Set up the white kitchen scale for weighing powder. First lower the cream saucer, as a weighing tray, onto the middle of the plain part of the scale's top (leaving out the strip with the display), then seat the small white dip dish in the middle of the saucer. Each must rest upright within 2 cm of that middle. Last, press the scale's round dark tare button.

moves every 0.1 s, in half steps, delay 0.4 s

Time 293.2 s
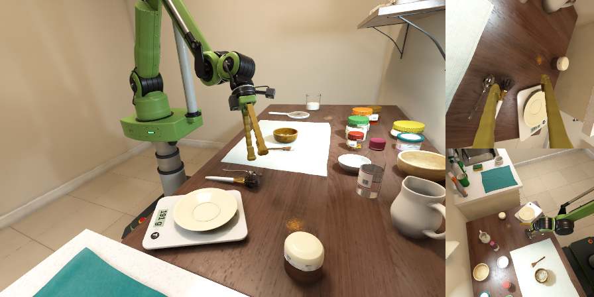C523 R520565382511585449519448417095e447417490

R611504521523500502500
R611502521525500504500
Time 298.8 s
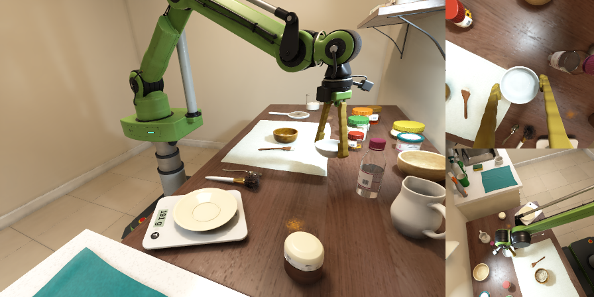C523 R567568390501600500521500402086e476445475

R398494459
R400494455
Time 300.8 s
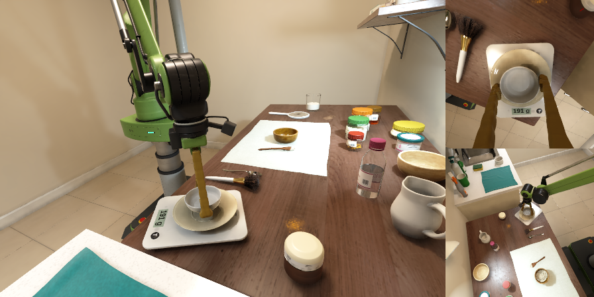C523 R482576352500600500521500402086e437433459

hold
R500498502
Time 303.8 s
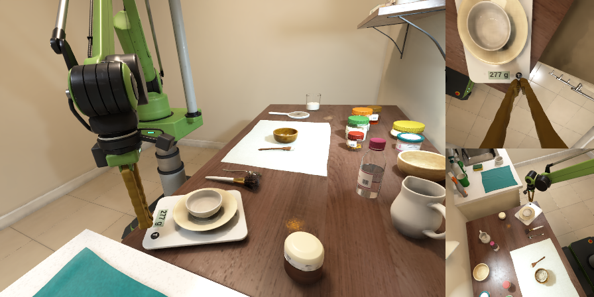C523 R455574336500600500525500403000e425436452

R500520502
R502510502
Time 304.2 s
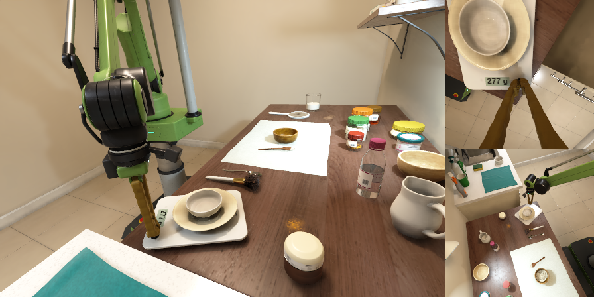C523 R457580336500600500525500403000e427439450

R502476502
R502446502500500500540
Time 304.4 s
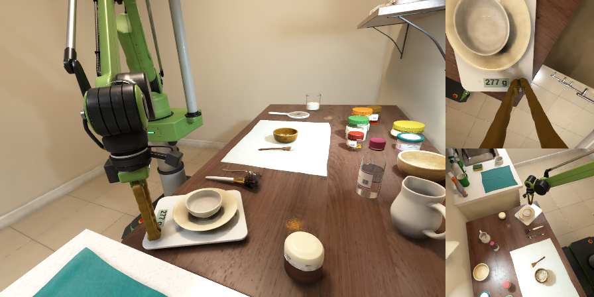C523 R457582336500600500525500403000e427440449

R499418508500500500540
R496408515500500500540
R494408523498500500540
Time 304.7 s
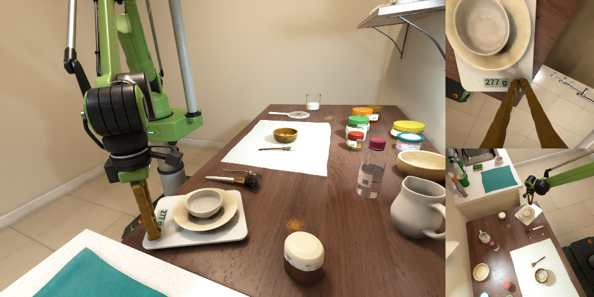C523 R457582336500600500525500403000e427440449

R493418530498500500540
R494436529500500500540
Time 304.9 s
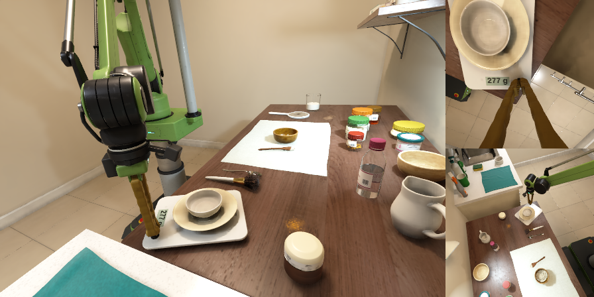C523 R457577336500600500525500403000e427438451

R496452523500500500540
R498472514500500500540
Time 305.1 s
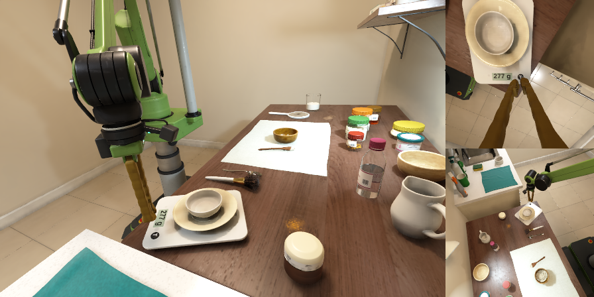C523 R456567337500600500525500403007e425433455

R499490506500500500540
R500500502500500500540
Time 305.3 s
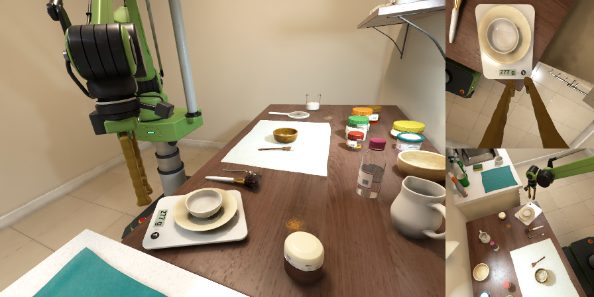C523 R455558340500600500525500403024e424428461

R500498502500500500535
hold
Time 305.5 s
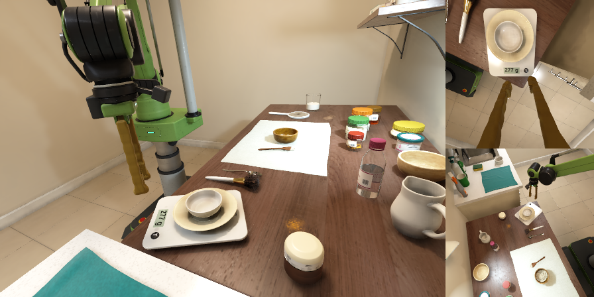C523 R455553343500600500525500403042e423424465

hold
hold
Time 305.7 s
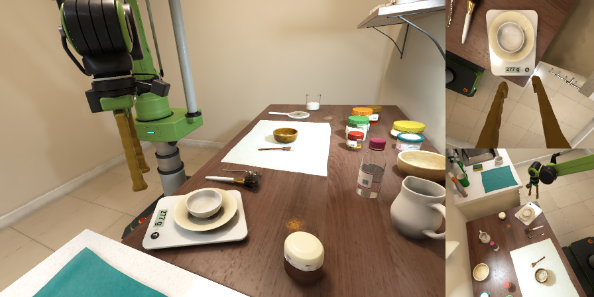C523 R455552343500600500525500403060e423424466

hold
hold
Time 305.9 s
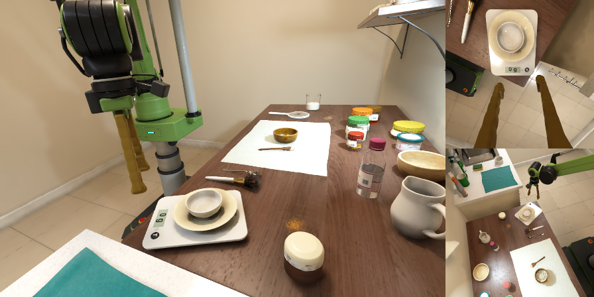C523 R455552343500600500525500403078e422424466

hold
hold
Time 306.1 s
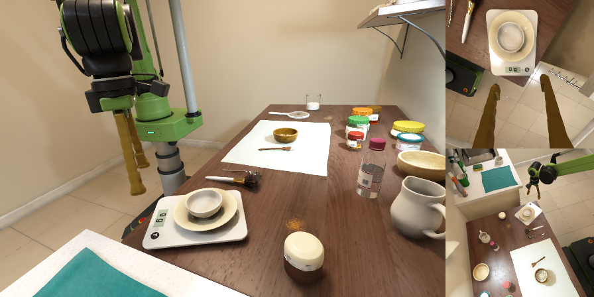C523 R455552343500600500525500403095e422424466

hold
hold
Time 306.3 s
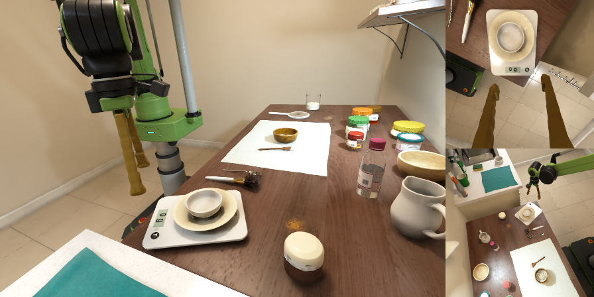C523 R455552343500600500525500403095e422424466

hold
hold
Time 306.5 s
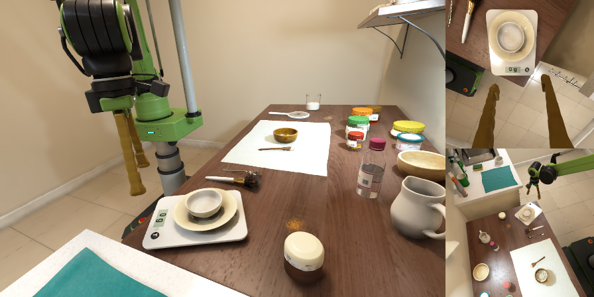C523 R455552343500600500525500403095e422424466

hold
hold
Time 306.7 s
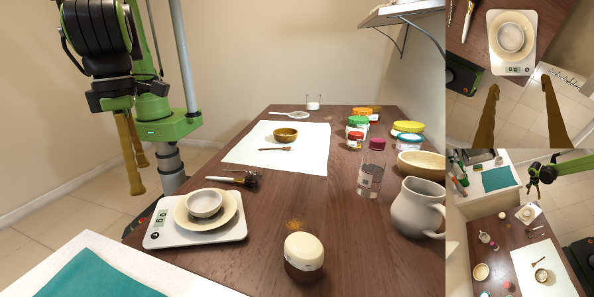C523 R455552343500600500525500403095e422424466

hold
hold
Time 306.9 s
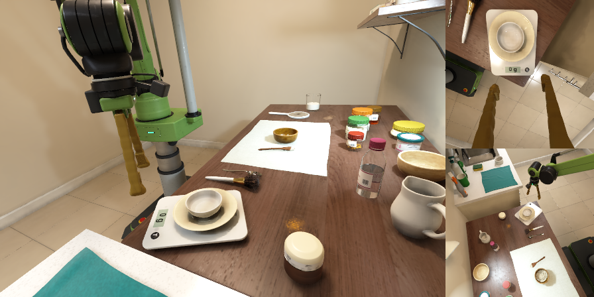C523 R455552343500600500525500403095e422424466

done
